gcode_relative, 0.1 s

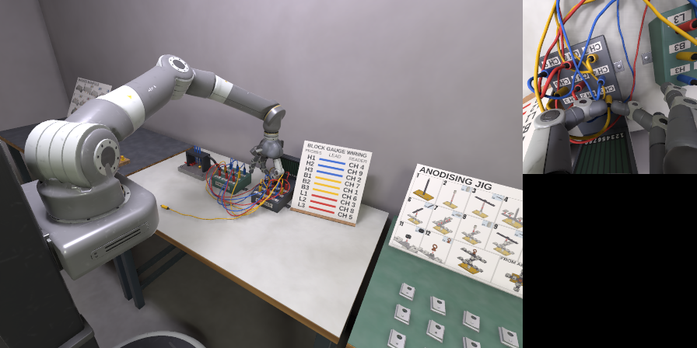R 746 29 88, 0 -2 -100, 27 96 -2, 5, tips 0 -16 159, 30 94 177, 0 12 161, -30 95 176. Camera -100 -551 667, 70 52 -49, 61 -79 4

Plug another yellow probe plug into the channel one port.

G91 G1 X0.0 Y0.0 Z0.0 A0.9 B3.3 C-0.3 S0.0
M100 (thumb) 0.0 -1.0 1.1
M100 (middle) 0.0 1.0 2.0
